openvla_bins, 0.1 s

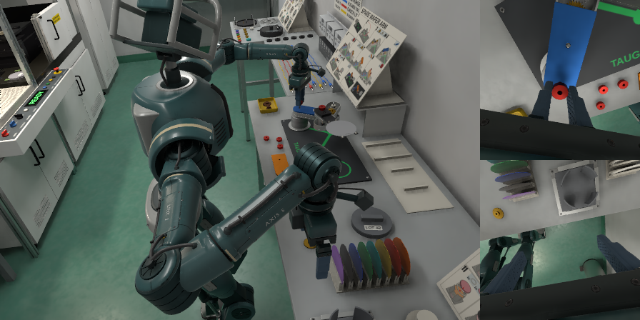R 146 174 706, 9 80 60, 10 59 -80, 110. L 252 -247 1486, 9 80 59, -52 54 -66, 23. Base. Camera 837, -9 -80 -60

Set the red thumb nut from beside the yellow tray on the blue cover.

128 128 128 128 128 128 255 128 130 129 128 128 128 24 128 128 128
